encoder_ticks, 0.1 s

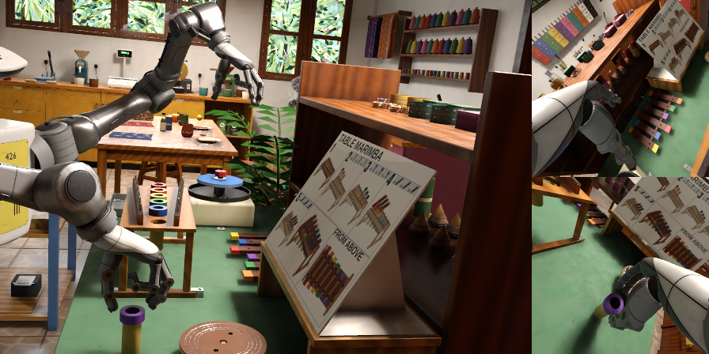R joints 101 77 -99 124 85 -37 29, 609 -189 104, 0 0 -100, 71 70 0, 49, tips 13 18 134, 26 83 135, 6 83 135, -11 43 71. L joints 96 96 -45 107 100 -98 39, 519 431 420, 0 0 -100, -100 0 0, 104, tips 9 10 133, 26 -112 135, 7 -113 135, -11 -43 71. Torso joints 525. Base. Camera 1061 -936 521, -29 93 -21, 94 32 9
3196,2922,923,3460,3012,1621,2375,49,13,18,134,26,83,135,6,83,135,-11,43,71,3139,3138,1534,3269,3190,935,2492,104,9,10,133,26,-112,135,7,-113,135,-11,-43,71,525,0,0,2048

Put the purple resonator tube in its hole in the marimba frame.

3178,2912,918,3459,2987,1628,2389,40,14,22,134,26,79,135,6,79,135,-11,43,71,3139,3138,1535,3269,3190,935,2492,104,9,10,133,26,-112,135,7,-113,135,-11,-43,71,525,0,0,2048
